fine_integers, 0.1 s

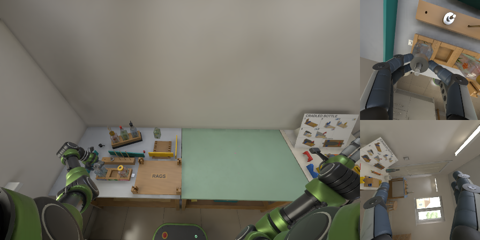R 392 -623 581, 61 -79 4, -2 3 100, 126, tips 0 -75 146, 12 74 147, -12 74 147. L 471 572 143, -2 10 -99, 18 -98 -11, 27, tips 0 23 145, 12 -21 146, -12 -21 146. Base. Camera 111 3 1042, 66 2 -75, 3 -100 0
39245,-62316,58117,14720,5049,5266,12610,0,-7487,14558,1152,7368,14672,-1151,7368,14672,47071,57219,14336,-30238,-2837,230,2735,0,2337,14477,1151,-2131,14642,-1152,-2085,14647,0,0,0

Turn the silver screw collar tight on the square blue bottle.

39250,-62321,58115,14728,5054,5258,12610,0,-7483,14560,1151,7360,14675,-1151,7360,14675,46946,57157,14330,-29730,6667,-250,1240,0,1302,14164,1152,-1329,14387,-1152,-1025,14347,-5,-3,-2
